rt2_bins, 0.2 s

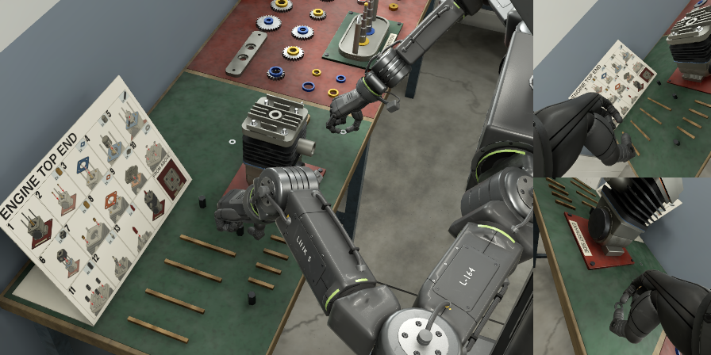R 434 -242 845, 2 1 -100, 87 49 2, 5, tips 15 26 91, 15 49 92, 5 38 54, -8 34 49, -18 34 44. L 453 289 1072, 0 0 -100, -97 26 0, 11, tips 14 -23 91, 14 -56 92, 5 -36 62, -8 -34 55, -18 -33 50. Base. Camera 150 930 1954, 26 -63 -73, -92 -38 1

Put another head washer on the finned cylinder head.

0 136 144 158 130 126 126 255 128 128 128 128 128 128 128 128 129 128 129 128 128 128 129 128 128 128 128 128 128 222 128 128 128 128 128 128 128 128 128 128 128 128 128 128 128 128 128 128
